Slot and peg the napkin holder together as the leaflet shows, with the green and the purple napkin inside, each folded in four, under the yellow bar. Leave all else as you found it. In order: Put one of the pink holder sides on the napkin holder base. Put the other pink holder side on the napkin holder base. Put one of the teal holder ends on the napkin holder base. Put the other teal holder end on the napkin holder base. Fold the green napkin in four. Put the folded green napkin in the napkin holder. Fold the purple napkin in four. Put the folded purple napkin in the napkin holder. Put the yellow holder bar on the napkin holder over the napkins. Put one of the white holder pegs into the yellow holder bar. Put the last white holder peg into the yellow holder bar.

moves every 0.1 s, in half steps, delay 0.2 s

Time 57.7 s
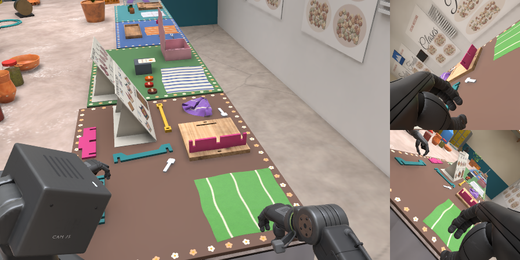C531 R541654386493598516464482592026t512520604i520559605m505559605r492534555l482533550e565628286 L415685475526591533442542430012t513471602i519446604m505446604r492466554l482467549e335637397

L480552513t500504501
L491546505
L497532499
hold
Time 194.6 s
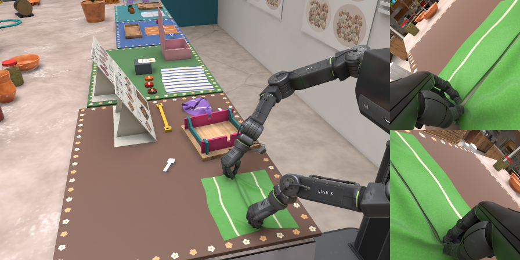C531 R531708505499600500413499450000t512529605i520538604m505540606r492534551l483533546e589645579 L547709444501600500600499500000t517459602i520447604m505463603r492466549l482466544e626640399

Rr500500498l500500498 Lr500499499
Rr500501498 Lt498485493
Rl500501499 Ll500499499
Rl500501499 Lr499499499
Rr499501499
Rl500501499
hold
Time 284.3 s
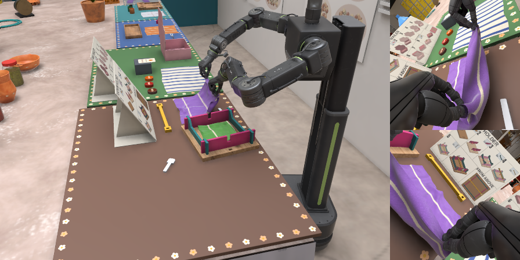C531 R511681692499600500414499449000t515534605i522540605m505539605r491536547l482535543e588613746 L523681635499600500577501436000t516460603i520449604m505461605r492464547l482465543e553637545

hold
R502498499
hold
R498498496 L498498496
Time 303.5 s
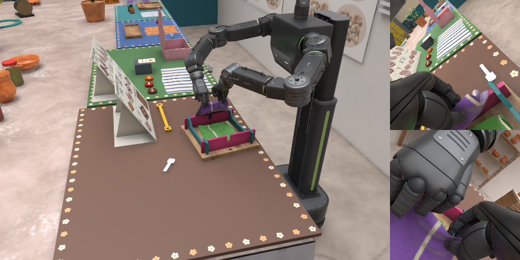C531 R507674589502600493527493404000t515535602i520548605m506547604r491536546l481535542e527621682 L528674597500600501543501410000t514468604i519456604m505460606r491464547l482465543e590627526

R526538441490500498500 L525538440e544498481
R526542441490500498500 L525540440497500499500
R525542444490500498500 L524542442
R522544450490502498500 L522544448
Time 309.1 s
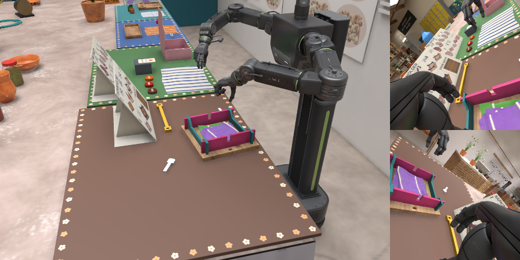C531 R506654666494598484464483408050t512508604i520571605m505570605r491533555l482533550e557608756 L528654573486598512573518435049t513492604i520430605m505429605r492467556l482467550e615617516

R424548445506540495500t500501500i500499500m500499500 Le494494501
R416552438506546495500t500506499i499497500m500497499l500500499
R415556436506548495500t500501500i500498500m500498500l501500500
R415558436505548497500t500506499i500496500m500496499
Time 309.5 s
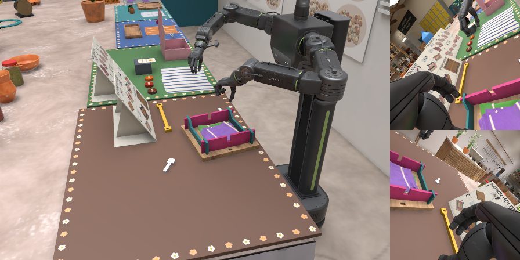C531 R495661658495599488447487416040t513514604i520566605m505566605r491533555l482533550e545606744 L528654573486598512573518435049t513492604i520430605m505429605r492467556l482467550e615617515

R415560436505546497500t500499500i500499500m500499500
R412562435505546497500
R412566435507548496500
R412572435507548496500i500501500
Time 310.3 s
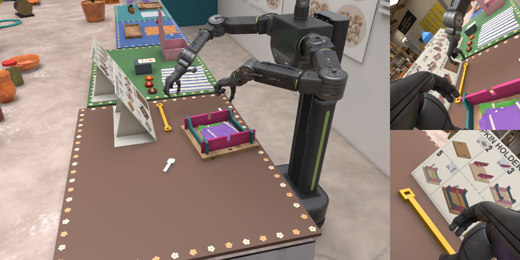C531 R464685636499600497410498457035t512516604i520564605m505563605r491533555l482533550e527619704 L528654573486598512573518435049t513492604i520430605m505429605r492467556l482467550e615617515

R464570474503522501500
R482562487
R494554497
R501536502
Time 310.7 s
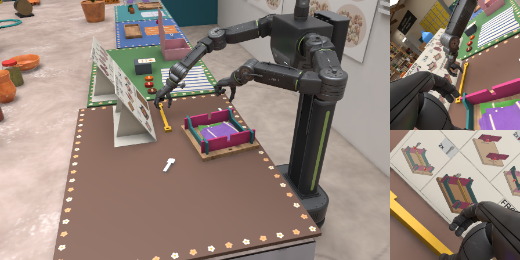C531 R455697630501600500404501472036t512516604i520564605m505563605r491533555l482533550e527627688 L528654573487598512573518435049t513492604i520430605m505429605r492467556l482467550e615617515

hold
hold
R502500504
hold
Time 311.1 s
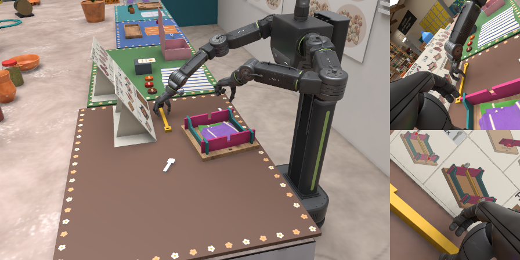C531 R454704629500600500403500474036t512516604i520564605m505563605r491533555l482533550e529633682 L528654573486598512573518435049t513492604i520430605m505429605r492467556l482467550e615617515

hold
R504498503t500502500i500498500m500498500
R505502502t500503500i500499500m500499500
R505508502t501508500i500497500m500497500r500501499l500501499e504502487
R505512502t500499500i500500501m500500501r500501500l500501500
R504512503t500504500i500497500m500497500r500500499
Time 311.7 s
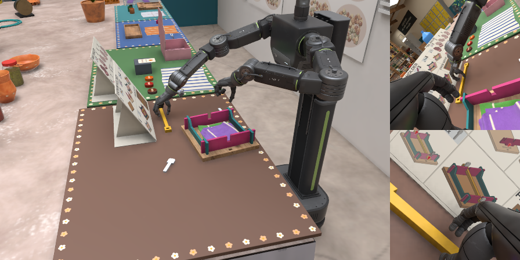C531 R454705629500600500403500474032t513518604i520563605m505562605r491533555l482533550e530633682 L528654573486598512573518435049t513492604i520430605m505429605r492467556l482467550e615617515

R504512503t500498500i500499500m500499500r500500501l500500501
R504512503
R504512503m500501500
R504512503
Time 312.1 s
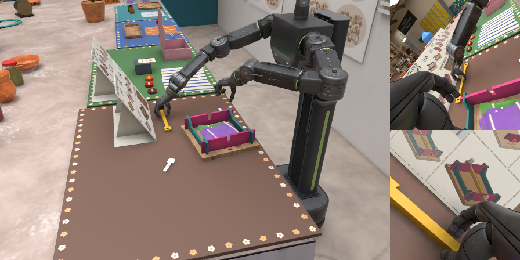C531 R454707629500600500403500475028t513520604i520560605m505560605r491534555l482533550e531634680 L528654573486598512573518435049t513492604i520430605m505429605r492467556l482467550e615616515

R504512503
R504498503
hold
hold
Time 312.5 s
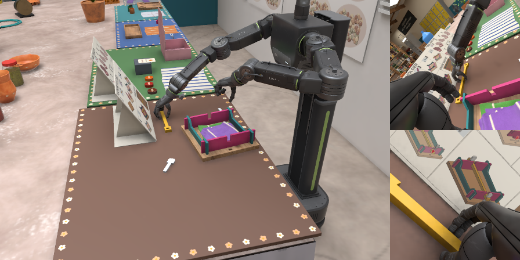C531 R454709629500600500403500475029t513519604i520560605m505560605r491534556l482533550e531635679 L528654573486598512573518435049t513492604i520430605m505429605r492467556l482467550e615616515

hold
hold
hold
Rt500503500i500497500m500497500
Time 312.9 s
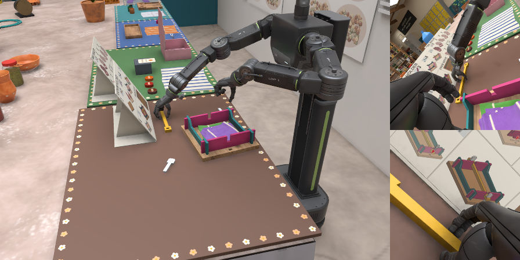C531 R454709629500600500403500474029t513519604i520560605m505561605r491534556l482533550e531635679 L528654573487598512573518435049t513492604i520430605m505429605r492467556l482467550e615616515

Rt500504500i500495500m500495500
hold
Rt500503500i500495500m500495500
Rt500503500i500495500m500495500
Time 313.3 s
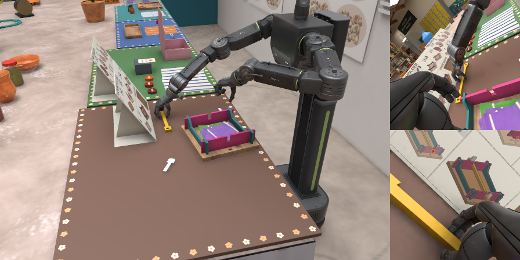C531 R454708629500600500403500475023t513522604i520557605m505557605r491534556l482533550e531635679 L528654573486598512573518435049t513492604i520430605m505429605r492467556l482467550e615616515

Ri500495500m500495500
Rt500503500i500494500m500495500
Ri500494500m500495500
Rt499499501i500494500m501500500
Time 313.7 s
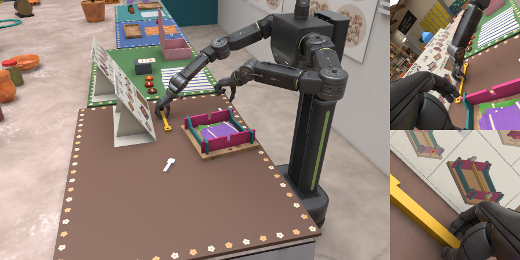C531 R454708629500600500403500474015t513524604i520552606m505551605r491534556l482533550e531635679 L528654573486598512573518435049t513492604i520430605m505429605r492467556l482467550e615616515

Rt499500500i500497499m500499499
Rt500507498i499496498m500497498r500500499l500500499
Rt501514496i499495498m499494498r500500497l500500498
Rt502516495i499494497m499494497l501500498
R504498503i499493498l501500498
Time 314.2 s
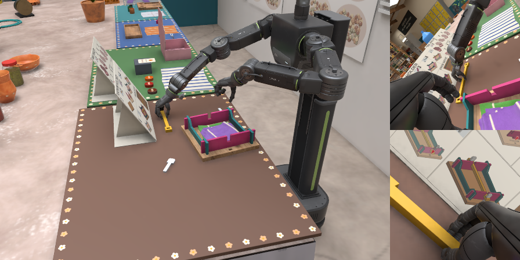C531 R454708629500600500403500475014t513523605i520549606m505550605r491534556l482533550e531635679 L528654573486598512573518435049t513492604i520430605m505429605r492467556l482467550e615616515

Rm500493498r500500498l501500498
Ri498492498m500493498r500500498
Rr500500498l500500498
hold
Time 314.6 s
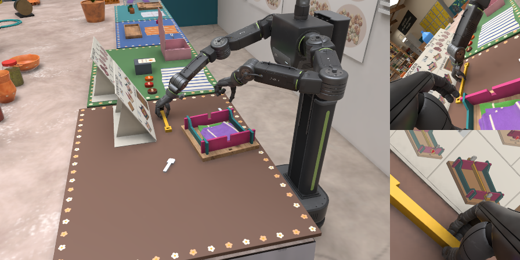C531 R454708629500600500403500475011t513525604i520549606m505549605r492534552l482533547e531635679 L528654573486598512573518435049t513492604i520430605m505429605r492467556l482467550e615616515

Rr500500498l500500498
hold
R504480503
R504454503i499493497r500501498l500501498
R505426502
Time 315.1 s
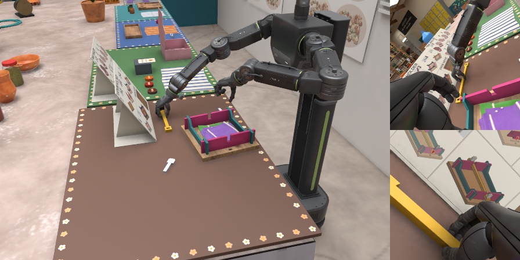C531 R454708629500600500403500474011t513525604i520549606m505549605r492534550l482533545e531635680 L528654573486598512573518435049t513492604i520430605m505429605r492467556l482467550e615616515

R505406502
R512398494
R520396483500498500500m500493497r500501499l500501500e485438523
R537406463500496500500e489442510
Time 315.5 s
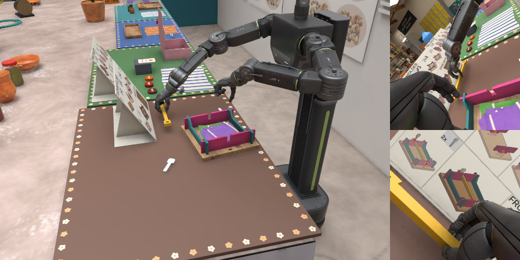C531 R454698629500600500403500475011t513525604i520549605m505549605r492534548l482534543e528628685 L528654573486598512573518435049t513492604i520430605m505429605r492467556l482467550e615616515

R553420441500492500500e494446492
R569440421499490498500
R577456410499490498500
R580470407499490498500
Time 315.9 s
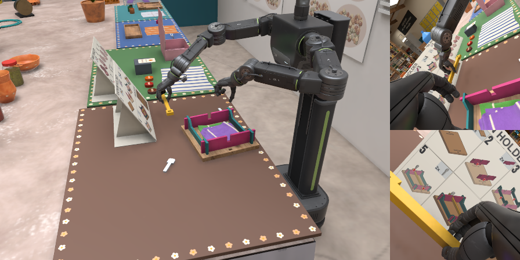C531 R461681621499600500404499472011t513525604i520549605m506549605r492535547l482535543e526616688 L528654573487598512573518435049t513492604i520430605m505429605r492467556l482467550e615616515

R578478408500490500500
R571486420500490500500
R557490436500492500500
R538494460499494498500e506496468
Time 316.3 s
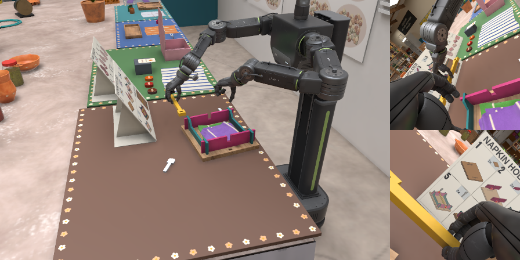C531 R474676605499600500406499466011t513525604i520549605m506549605r492535547l482535543e527614680 L528654573487598512573518435049t513492604i520430605m505429605r492467556l482467550e615616515

hold
hold
hold
hold
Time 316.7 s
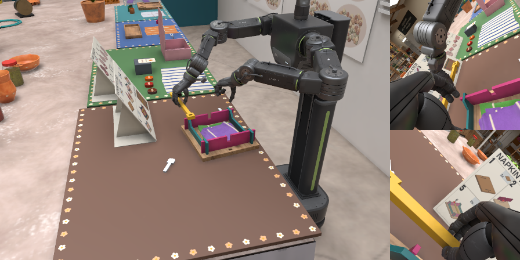C531 R480675598500600500407500463011t513525604i520549605m506549605r492535547l482535543e528613676 L528654573486598512573518435049t513492604i520430605m505429605r492467556l482467550e615616515

hold
R504498503
hold
R503498505
hold
Ri499493498m499492496r500501500
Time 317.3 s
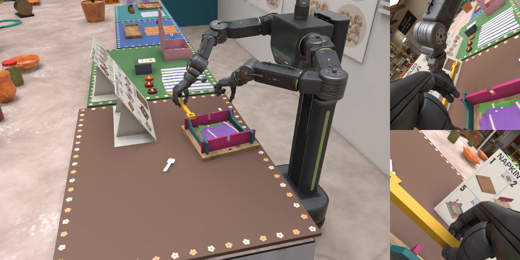C531 R480675598500600500407500463011t513525604i520549605m506549605r492535547l482535543e528613677 L528654573486598512573518435049t513492604i520430605m505429605r492467556l482467550e615616515

hold
hold
B499501500
B492506499
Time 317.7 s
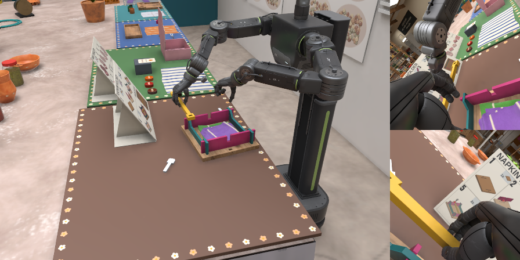C531 R480675598500600500407500463011t513525604i520549606m505549605r492536547l482535543e528613677 L528654573486598512573518435049t513492604i520430605m505429605r492467556l482467550e615616515

B481515499
B470524498
B462531498
B456536497
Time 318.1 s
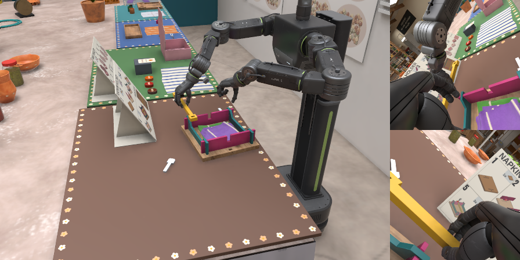C531 R485676596501600499407501463011t513525604i520549606m505549605r492536547l482535543e532613675 L533655571487598512573517434049t513492604i520430605m505429605r492467556l482467550e619616513

B453538497
B455537497
B459533497
R497500504500500500500 B467527498
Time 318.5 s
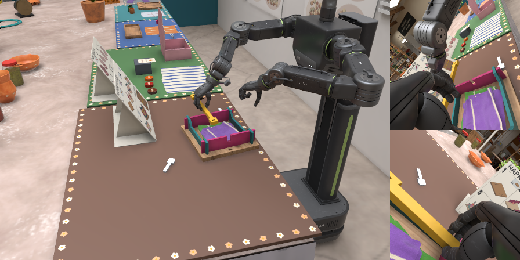C531 R508675586500600500407500464011t513525604i520549606m505549605r492536547l482535543e553613666 L556654560486598512573518434049t513492604i520430605m505429605r492467556l482467550e639616503

B477519499
B488510499
hold
hold
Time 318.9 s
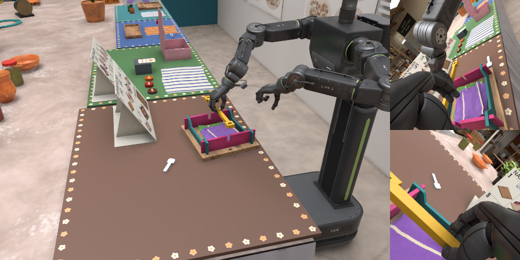C531 R523675579500600500406500465011t513525604i520549606m505549605r492536547l482535543e571614657 L570654553486598512572518433049t513492604i520430605m505429605r492467556l482467550e655616495

hold
hold
hold
hold
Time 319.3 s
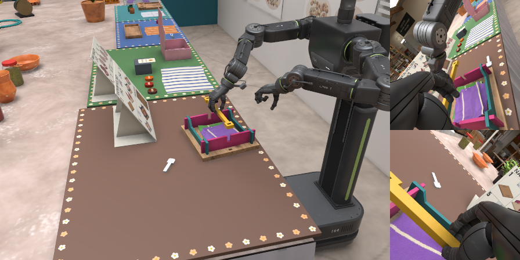C531 R521675580500600500406500465011t513525604i520549606m505549605r492536547l482535543e571613658 L569655554487598512572518433049t513492604i520430605m505429605r492467556l482467550e655616495

hold
hold
R501512502499496503500
R503526501497492504500
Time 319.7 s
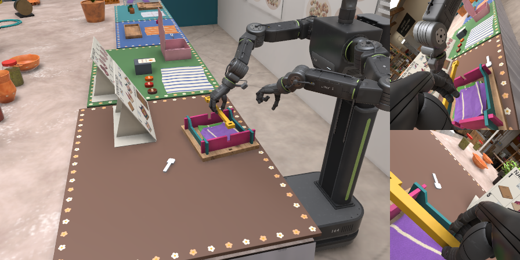C531 R522675579500600500406500465011t513525604i520549606m505549605r492536547l482535543e571613657 L569654554487598512572518433049t513492604i520430605m505429605r492467556l482467550e655616495

R503536501496490505500
R501538502
R502538504
R502532504
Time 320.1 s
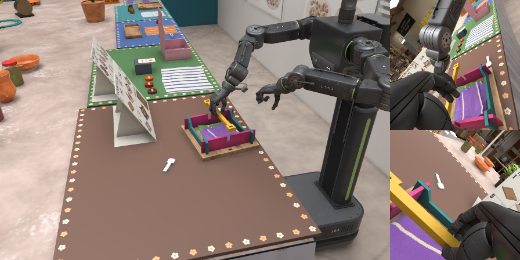C531 R522680579498600498408498460011t513525604i520549606m505549605r492536547l482535543e571617658 L570654554487598512572518433049t513492604i520430605m505429605r492467556l482467550e655616495

R504522503
hold
hold
hold
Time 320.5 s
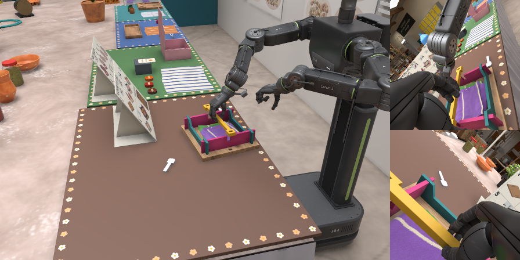C531 R522685579498600498408497460011t513525604i520549606m505549605r492536547l482535543e571619658 L569654554487598512572518433049t513492604i520430605m505429605r492467556l482467550e655616495

hold
R503502501501500502500
R503506501
R504510500
R503512501501500502500
R503512501
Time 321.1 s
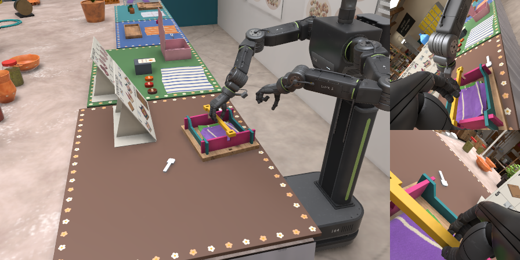C531 R522686579497600499408497460011t513525604i520549606m505549605r492536547l482535543e571620657 L569654554487598512572518433049t513492604i520430605m505429605r492467556l482467550e655616495

R503512501
R503512501
R501512502
R502510504
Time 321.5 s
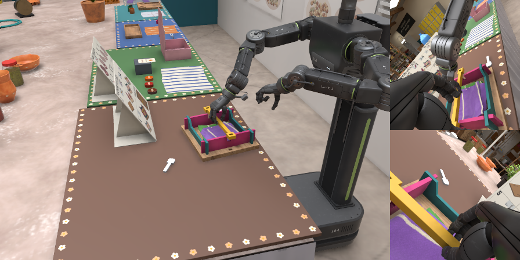C531 R522688579497600499408497460011t513525604i520549606m505549605r492536547l482535543e572622656 L569654554487598512572518433049t513492604i520430605m505429605r492467556l482467550e655616495

R502504504
hold
Rt500514496
hold
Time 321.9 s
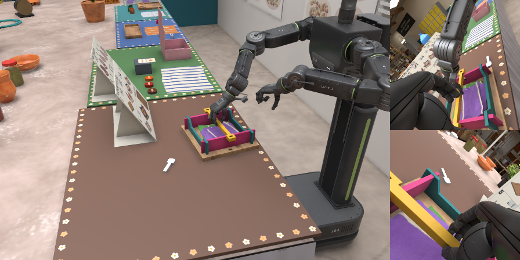C531 R522690579497600499408497460011t513525604i520549606m505549605r492536547l482535543e572623656 L569654554487598512572518433049t513492604i520430605m505429605r492467556l482467550e655616495

hold
R501502502
R501506502
R504510503
